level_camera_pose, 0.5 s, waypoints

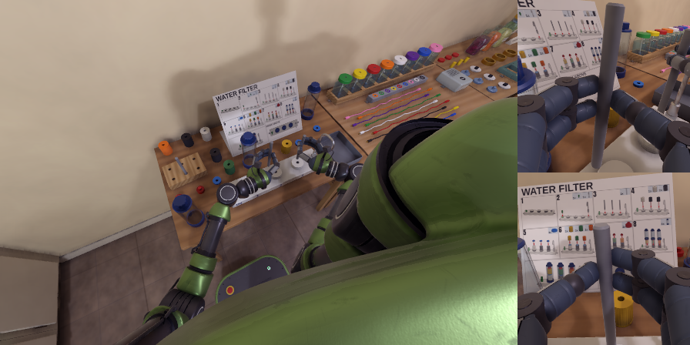R 177 621 497, -47 8 88, 88 -1 47, 6, tips 0 -11 145, 12 13 147, -12 12 146. L 42 629 446, 37 8 93, 93 1 -37, 7, tips 0 13 145, 12 -11 147, -12 -11 146. Base. Camera 830, 0 87 50, 100 0 0
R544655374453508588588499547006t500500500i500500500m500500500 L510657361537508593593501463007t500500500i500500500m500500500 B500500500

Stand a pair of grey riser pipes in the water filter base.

R546658374455508589589499545000t500512495i500489495m500489495 L519665362539504592592499461000t500488495i500511496m500509496
